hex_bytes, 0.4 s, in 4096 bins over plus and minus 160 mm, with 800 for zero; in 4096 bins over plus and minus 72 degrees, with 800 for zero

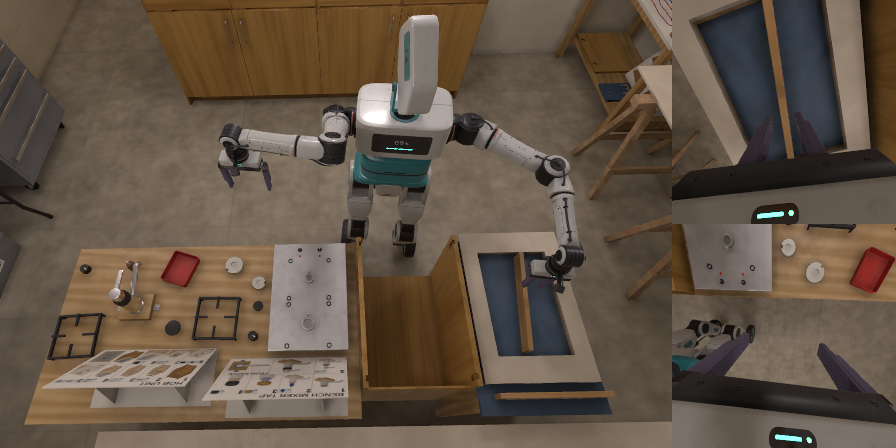R -326 1136 766, 0 100 0, -100 0 10, 128. L 693 1337 456, 0 100 0, -99 0 13, 42. Base. Camera 2258, -1 88 47, 100 2 0

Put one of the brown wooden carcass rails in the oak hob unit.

8008008008008008000008077FB8DE8057F3800ABE800800800
